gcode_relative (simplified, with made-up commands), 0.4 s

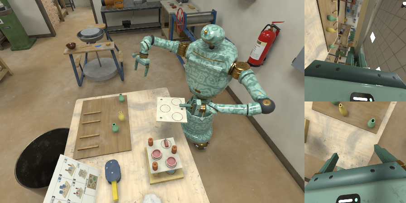R 476 -376 1078, 34 -2 -94, -7 -100 -1, 110. L 539 74 1038, 60 -80 2, 0 2 100, 9. Base. Camera 1185 435 1828, -50 -49 -72, -68 73 -3

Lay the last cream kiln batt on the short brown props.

T2 G91 G1 X0.0 Y0.0 Z0.0 A0.0 B0.0 C0.0 S0.0
M100 (base) 51.1 26.4 -0.4
